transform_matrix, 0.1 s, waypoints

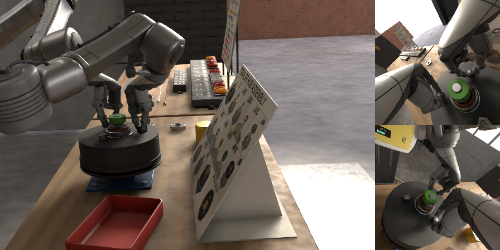R 650 4 141, 0 1 -100, -57 82 0, 5, tips 16 36 134, 17 67 136, 7 48 67, -11 47 60. L 563 56 141, 0 -1 -100, -54 -84 1, 6, tips 16 -35 134, 18 -65 135, 7 -48 68, -11 -46 60. Base. Camera 789 -1104 487, -2 95 -30, 100 1 -4
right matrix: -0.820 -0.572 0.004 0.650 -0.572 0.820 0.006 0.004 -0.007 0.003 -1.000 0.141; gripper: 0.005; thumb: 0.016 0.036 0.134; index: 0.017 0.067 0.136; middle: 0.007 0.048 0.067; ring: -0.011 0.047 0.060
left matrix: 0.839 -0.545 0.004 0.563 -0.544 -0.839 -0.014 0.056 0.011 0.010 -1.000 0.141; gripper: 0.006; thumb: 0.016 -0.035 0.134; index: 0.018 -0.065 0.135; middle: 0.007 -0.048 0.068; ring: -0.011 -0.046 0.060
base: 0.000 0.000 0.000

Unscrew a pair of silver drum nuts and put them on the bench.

right matrix: -0.708 -0.706 -0.004 0.650 -0.706 0.708 0.000 0.004 0.003 0.003 -1.000 0.141; gripper: 0.000; thumb: 0.016 0.035 0.134; index: 0.017 0.068 0.136
left matrix: 0.917 -0.399 0.004 0.563 -0.399 -0.917 -0.001 0.055 0.004 -0.001 -1.000 0.141; gripper: 0.000; thumb: 0.016 -0.036 0.134; index: 0.018 -0.066 0.135; middle: 0.007 -0.049 0.068; ring: -0.011 -0.046 0.061
base: 0.000 0.001 -0.001
